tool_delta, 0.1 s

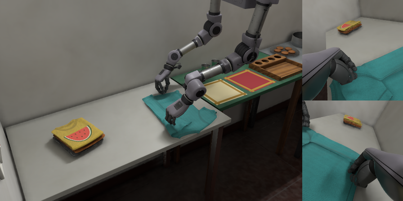R 65 861 1511, 14 97 -21, -91 5 -41, 2, tips 8 38 121, 21 52 126, 5 57 128, -12 56 122, -30 57 110. L 92 850 1210, -8 95 30, 90 -6 43, 4, tips 14 -38 124, 21 -57 127, 5 -57 126, -12 -56 122, -30 -57 110. Base. Camera 1703, -1 52 85, 100 2 0

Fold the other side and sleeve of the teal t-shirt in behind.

R501492497499498499534t502482501i502518500m500515500r499511499l497514499 L501521496500498507534t500519501i502482499m500487499r498483500l497484500 B500500500
